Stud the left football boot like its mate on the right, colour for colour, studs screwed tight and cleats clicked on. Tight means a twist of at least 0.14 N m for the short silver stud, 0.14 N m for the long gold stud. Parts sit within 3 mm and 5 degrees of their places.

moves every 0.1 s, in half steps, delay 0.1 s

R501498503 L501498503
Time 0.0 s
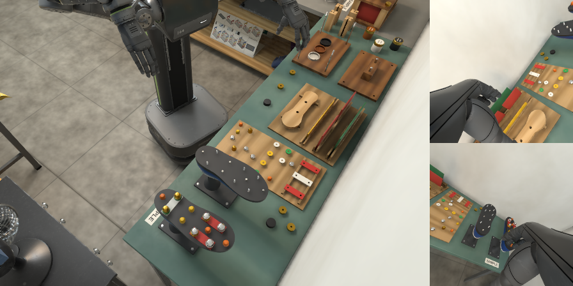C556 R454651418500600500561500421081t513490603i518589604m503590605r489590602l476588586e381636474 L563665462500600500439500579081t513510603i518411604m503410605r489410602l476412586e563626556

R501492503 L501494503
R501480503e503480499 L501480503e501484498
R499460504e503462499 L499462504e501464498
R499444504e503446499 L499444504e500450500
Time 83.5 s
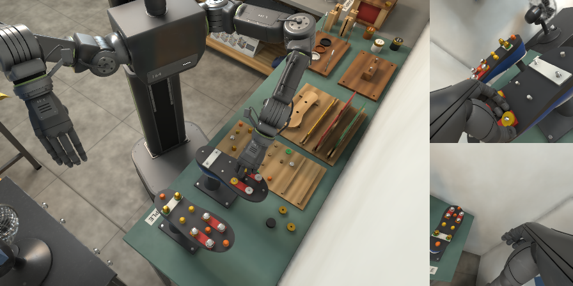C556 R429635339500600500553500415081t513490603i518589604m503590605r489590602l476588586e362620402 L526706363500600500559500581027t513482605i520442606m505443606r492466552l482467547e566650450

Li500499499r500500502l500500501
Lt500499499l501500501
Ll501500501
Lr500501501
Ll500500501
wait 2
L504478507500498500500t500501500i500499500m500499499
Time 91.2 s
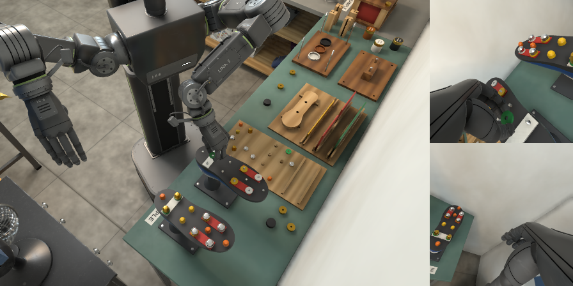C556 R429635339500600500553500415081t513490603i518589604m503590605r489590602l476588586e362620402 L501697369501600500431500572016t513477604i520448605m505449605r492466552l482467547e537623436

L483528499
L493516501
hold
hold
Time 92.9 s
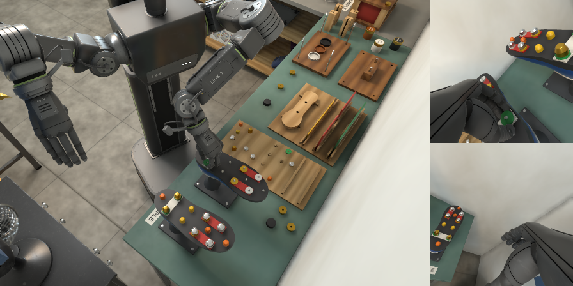C556 R429635339500600500553500415081t513490603i518589604m503590605r489590602l476588586e362620402 L498705369500600500430500572019t513479605i520447605m505448605r492466552l482467547e533628431

Lt500502500i500494501m500491501r500500502l500500501
Li500497500m500490501
Lm500497500r500500502l501501502
Ll501500501
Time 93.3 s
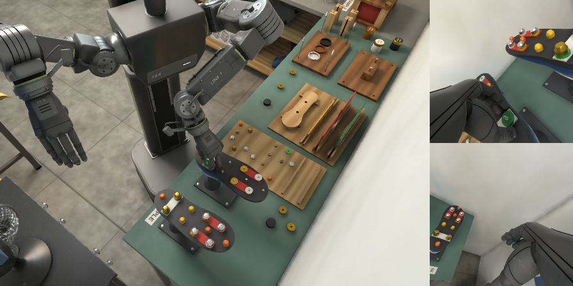C556 R429635339500600500553500415081t513490603i518589604m503590605r489590602l476588586e362620402 L498706368500600500430500572029t512481605i520441605m505439605r492466554l482467548e533628431

Lm500502500l500500501
Lr500500501l500500501
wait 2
L504478505t500501500i500498500m500499500
L512458508
L535442520i500499500
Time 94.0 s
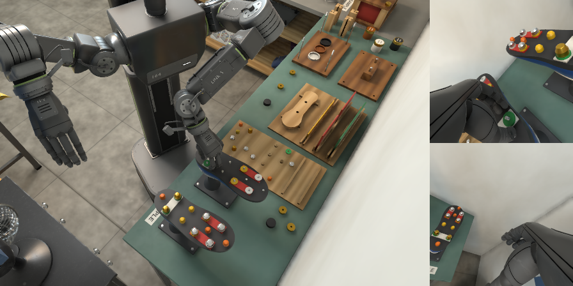C556 R429635339500600500553500415081t513490603i518589604m503590605r489590602l476588586e362620402 L498704369500600500430500572029t512482605i520439605m505440605r492466556l482468550e533628431

L564440534m500499500
L590454549500502500500e572470570
L609470556e575470581
L616486561e576476588
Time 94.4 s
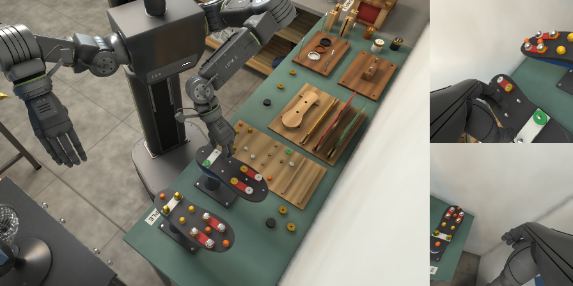C556 R429635339500600500553500415081t513490603i518589604m503590605r489590602l476588586e362620402 L509696374500600499431500572031t512482605i520439605m505439605r492466556l482468550e541623439

L620494562e577488589
L617508562e579506588
L616524561502502499500e575520583
L611546558e574538573
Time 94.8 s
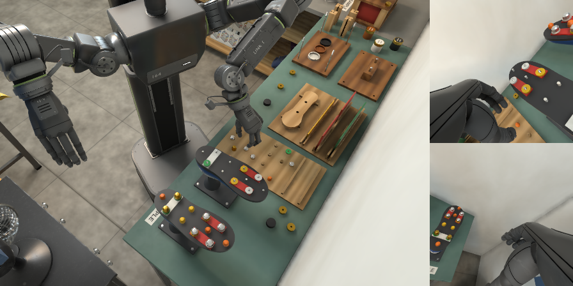C556 R429635339500600500553500415081t513490603i518589604m503590605r489590602l476588586e362620402 L529695384500600499431500573031t512482605i520439605m505439605r492466556l482468550e554620454

L604564556e573558566
L597578551e578582562
L594584551500502500500e575598565
L593586549e571612573
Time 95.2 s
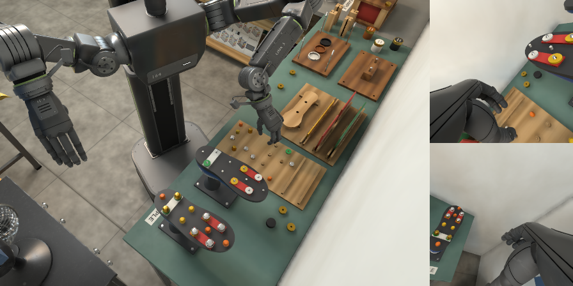C556 R429635339500600500553500415081t513490603i518589604m503590605r489590602l476588586e362620402 L546706392500600500432500573031t512482605i520439605m505439605r492466556l482468550e567629466

L593588549e560610578
L593586549e547606581
L589584547e534596579
L576576542e522580565
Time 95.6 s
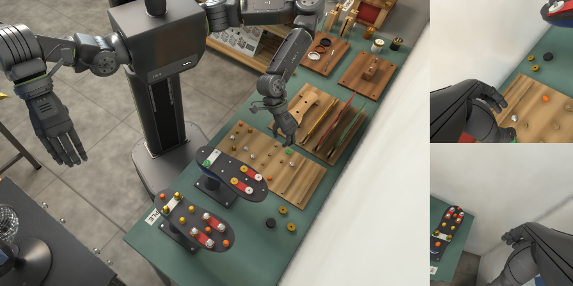C556 R429635339500600500553500415081t513490603i518589604m503590605r489590602l476588586e362620402 L561720400499600500433500574031t512482605i520439605m505439605r492466556l482468550e578647479

L561568534
L546562526
L534558518499502498500
L522554513
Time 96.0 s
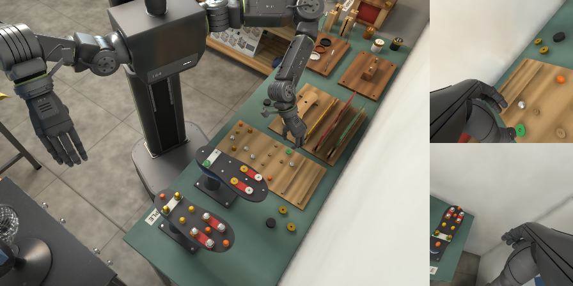C556 R429635339500600500553500415081t513490603i518589604m503590605r489590602l476588586e362620402 L572732405500600500433500574031t512482605i520439605m505439605r492466556l482468550e581658488

L513548509
L508532506500500500500
hold
hold
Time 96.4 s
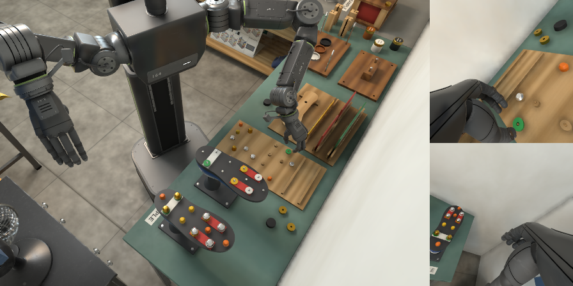C556 R429635339500600500553500415081t513490603i518589604m503590605r489590602l476588586e362620402 L574739406500600500433500574031t512482605i520439605m505439605r492466556l482468550e581662489

hold
L498500501
hold
L498508501
L497522503
L497532503
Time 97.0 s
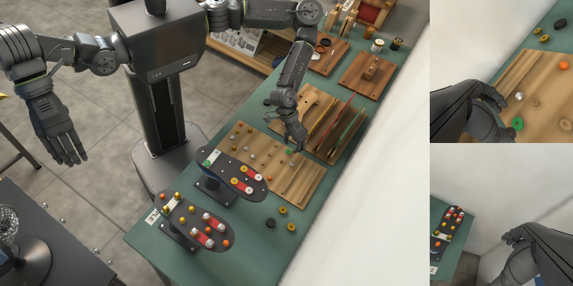C556 R429635339500600500553500415081t513490603i518589604m503590605r489590602l476588586e362620402 L574740406500600500433500574031t512482605i520439605m505439605r492466556l482468550e581662489

L497534503e499524493
L498530501e499528496
L498526501e499524496
L500520503
